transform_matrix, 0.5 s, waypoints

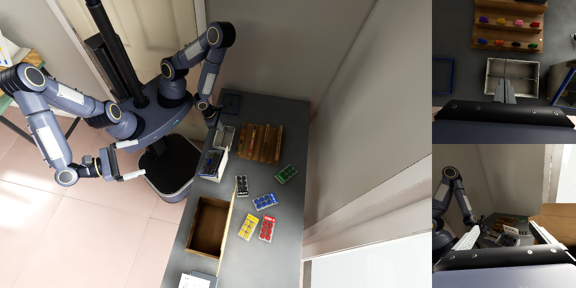R 385 -220 393, 39 91 -16, 90 -41 -12, 110. L 357 223 71, 36 23 -91, 53 -85 0, 1. Base. Camera 869 -263 1131, -38 32 -87, 70 71 -4
right matrix: 0.172 0.903 0.394 0.385 0.100 -0.413 0.905 -0.220 0.980 -0.116 -0.161 0.393; gripper: 0.110
left matrix: 0.772 0.525 0.357 0.357 0.474 -0.851 0.226 0.223 0.422 -0.005 -0.906 0.071; gripper: 0.001
base: 0.000 0.000 0.000

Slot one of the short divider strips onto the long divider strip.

right matrix: 0.171 0.903 0.394 0.385 0.100 -0.413 0.905 -0.220 0.980 -0.115 -0.161 0.393
left matrix: 0.769 0.524 0.365 0.358 0.476 -0.852 0.219 0.224 0.426 0.005 -0.905 0.066; gripper: 0.000
